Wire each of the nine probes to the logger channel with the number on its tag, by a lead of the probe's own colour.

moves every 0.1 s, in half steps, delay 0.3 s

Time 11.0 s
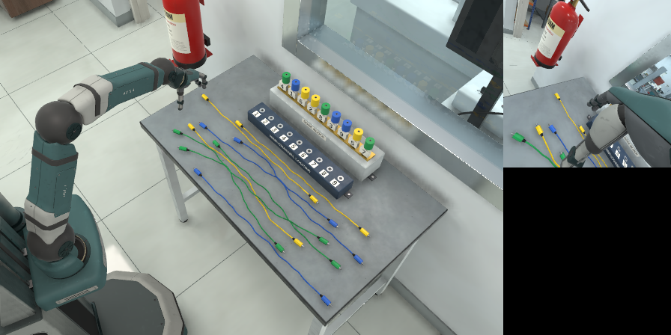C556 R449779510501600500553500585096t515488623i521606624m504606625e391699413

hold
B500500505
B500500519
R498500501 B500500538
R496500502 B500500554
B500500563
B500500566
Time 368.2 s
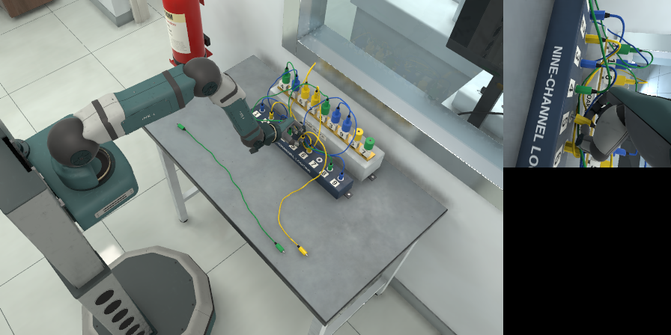C556 R545816492581557486525489596003t517534606i518558608m507545564e469704453

hold
hold
R498506496503500496500
R500504496504500494500
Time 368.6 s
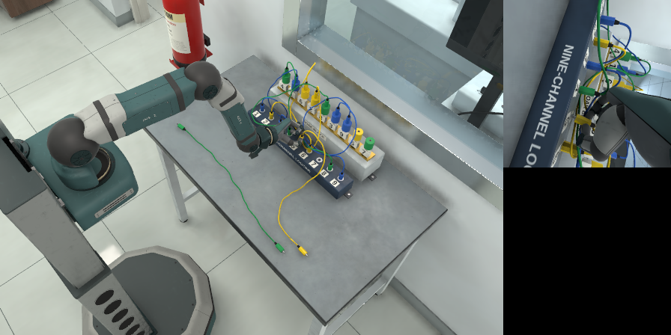C556 R545816492587548487520488597002t517534606i518558608m507545563e469708454

R501506497502500495500
R501506497500500496500
R499508498500500496500t501506498i501493497
R497510499498498496500
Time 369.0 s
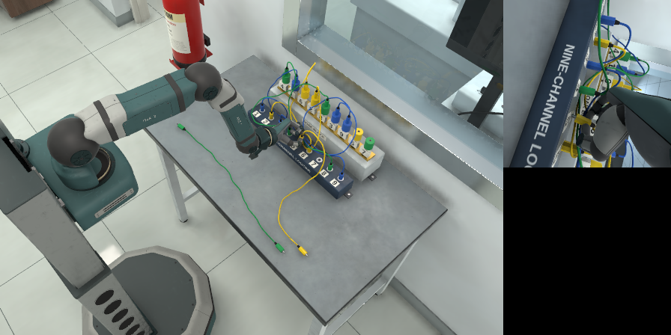C556 R545816492588546488521487597002t517535606i518558608m507545563e469709454

R497512499498498496500
R497514499
hold
hold
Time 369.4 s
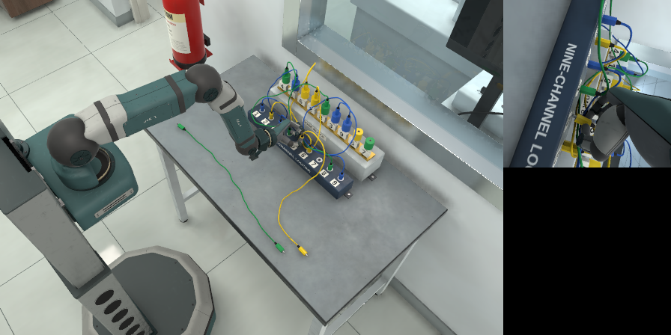C556 R545816492589544488520485597002t517535606i518558608m507545563e469710454

Rt502505498i501494497
hold
hold
R499504498
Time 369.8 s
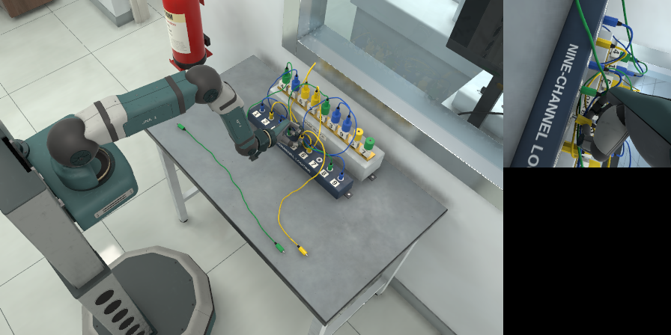C556 R545816492589544489520485597002t516535606i518558608m507545563e469711454

R500500500
R505500497500502504500
R507500496501504511500
hold
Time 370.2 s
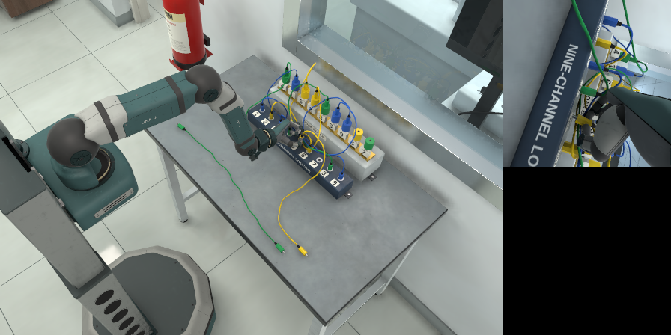C556 R545816492589544489520485597002t516535606i518558608m507545563e469710454

hold
R503502496500500500500t501505498
hold
hold
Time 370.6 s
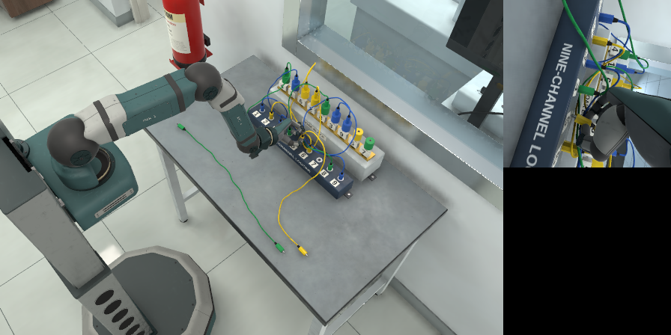C556 R545816492587548488522486597002t517534606i518558608m507545563e469708454

R505502497
R506502495500502500500
hold
hold
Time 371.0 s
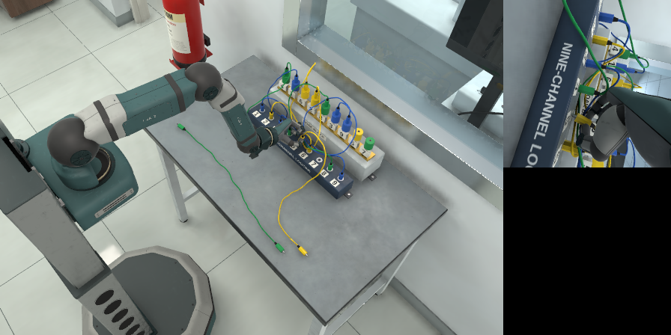C556 R545816492587549488522486597002t517534606i518558608m507545563e469708454

hold
R501500502490498507500
R498500505482496513500
R495500504486496511500
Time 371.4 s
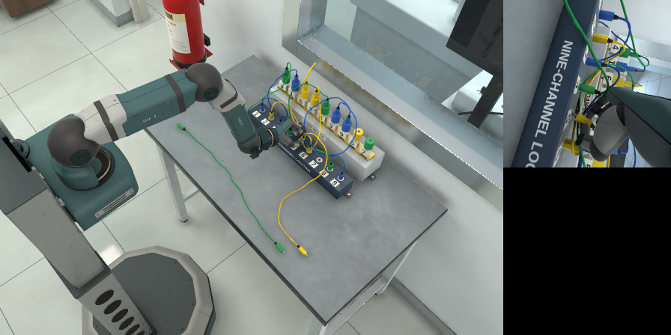C556 R546816491586549487523485596002t517534606i518558608m507545563e469708453

R495500503495498507500t501504499i501495498
R494502501501500506500t501502500i501497499m500500501
R494502501501502506500t501503499i501496498m500500502
R494502501501502506500
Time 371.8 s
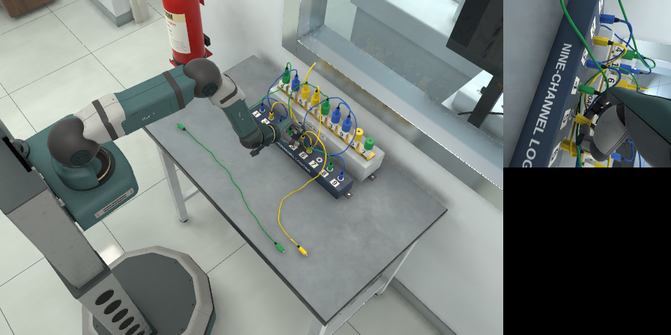C556 R546816492583553485521495598002t517534606i518558608m507545563e468704454

R494502501t501505498i501495498
R496502500501500502500m500500499
Rt501506497i501494497
Rm500500498
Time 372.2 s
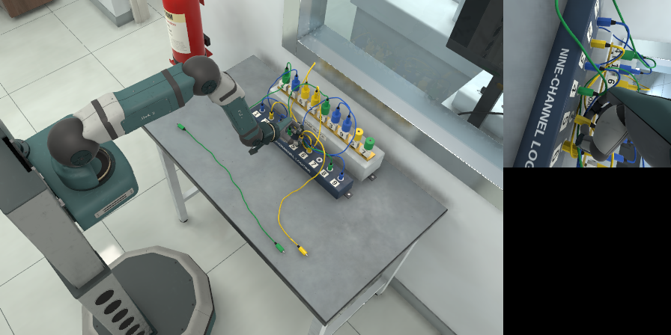C556 R544816492581557484522495597003t517534606i519558608m507545565e468703454

Rt501506498
hold
R496504500
R494504501
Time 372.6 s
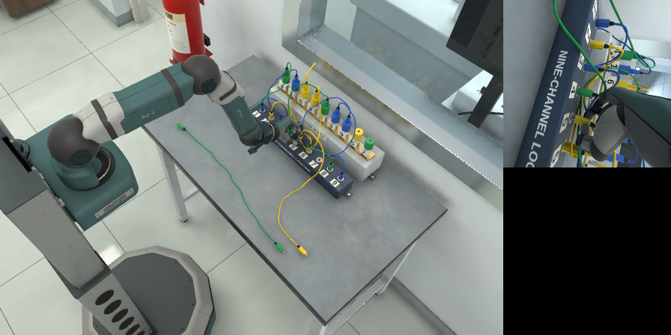C556 R544816492580558484522495597003t517534606i519558608m507545564e468702454

R491504500
hold
R497504499503502505500
R504506500505506511500
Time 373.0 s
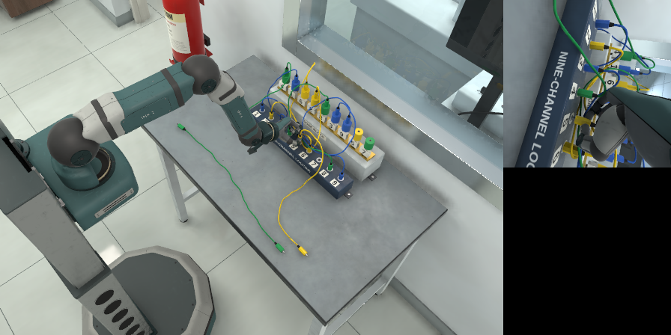C556 R543816492580558485522495597002t517534606i518558608m507545563e468702454

R506508499505506511500t501505498
R504508498503504510500
R502508499
hold
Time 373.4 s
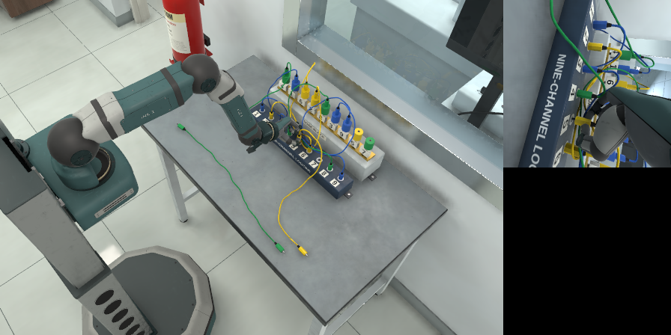C556 R543816492578561484524494597002t517534606i518558608m507545563e468702454

Rt502506498
Ri501494497
Rt502508497i501492496
R499504498t503513494i502488493m500500501
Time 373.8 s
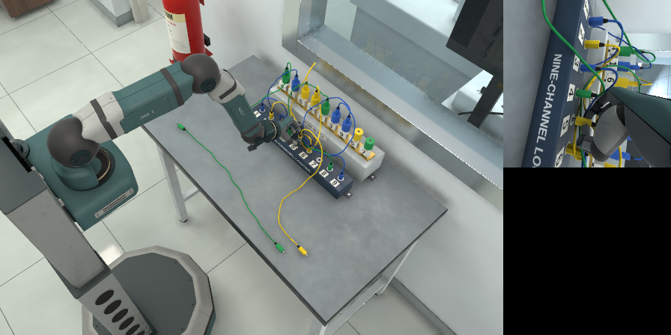C556 R543817492575564484526494596002t516534606i519558608m507545563e468701454

Rt503516492i503485491
R500502500t503516491
R502500499m500500499
R504500498
R505500497
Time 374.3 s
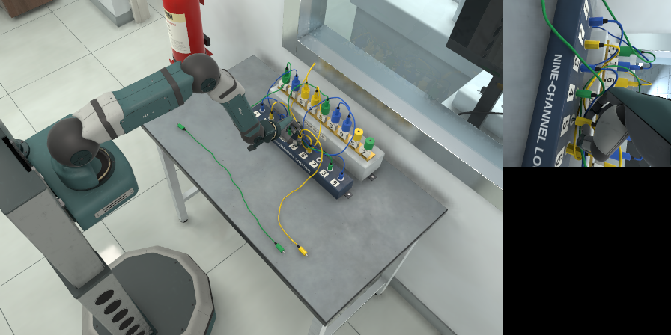C556 R543817492575564484526494596002t516535606i518558608m507545563e468701454

hold
hold
Rt503511494i502488493
Rt502507497i501492496
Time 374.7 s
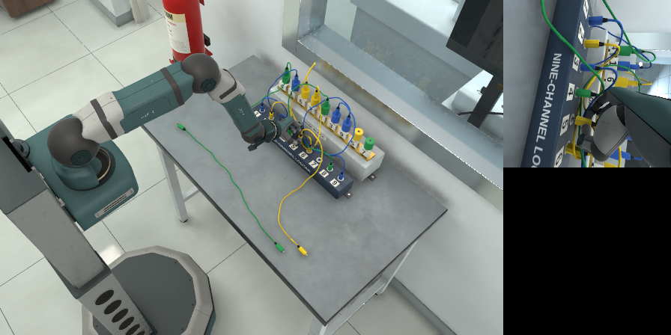C556 R544816492575564483526494596002t516535606i519558608m507545563e468701453

hold
Rt502509496i499491495
R500502500500500500500t502510495i500490494
Rt502511495i501488494
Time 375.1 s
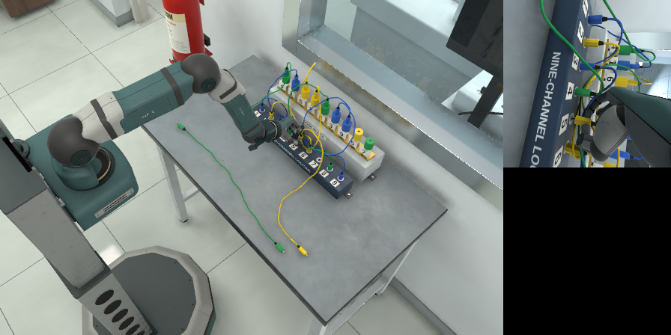C556 R544816492575564483526494596002t517535606i522558608m507545563e468701453

R500500500t503513494i502487493
R501498502t503514492i503486492
R503498501t503514493i503487493
Rt502509495i502491495
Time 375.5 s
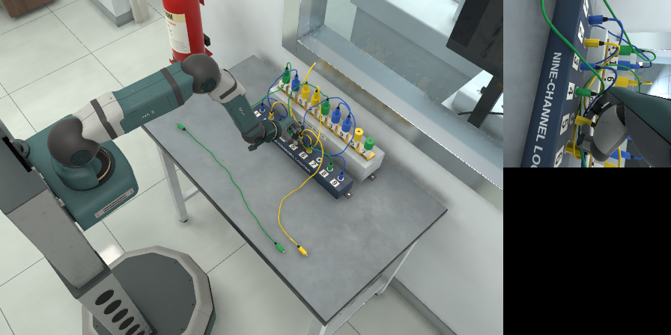C556 R544816492575564483526494596002t516535606i518558608m507545563e468701453

Rt501507497i501493497
R503500501
Rt501507497
hold
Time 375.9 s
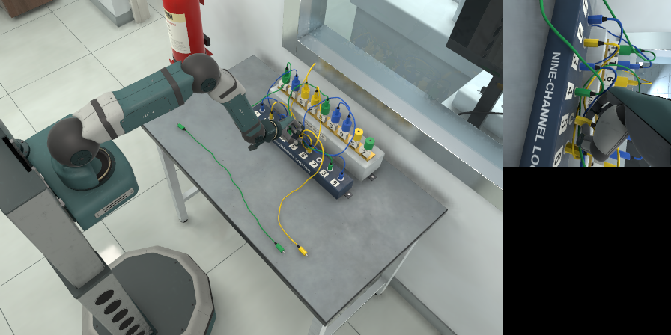C556 R544816492575564483526494596002t517535606i518557608m507545563e468701453

hold
R503500496500498496500
R505500496497498490500
R503500496498498492500
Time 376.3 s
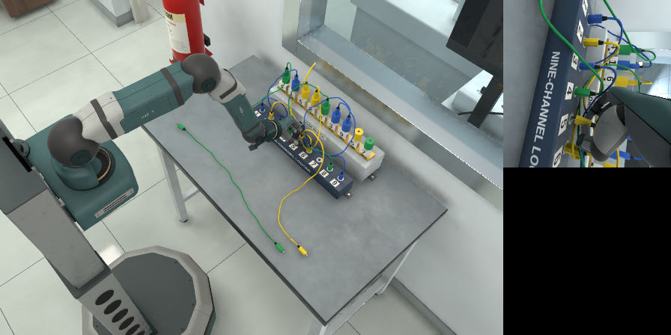C556 R544816492575564483526494596002t517534606i518558608m507545563e468701453

hold
hold
R498502501
R496502502
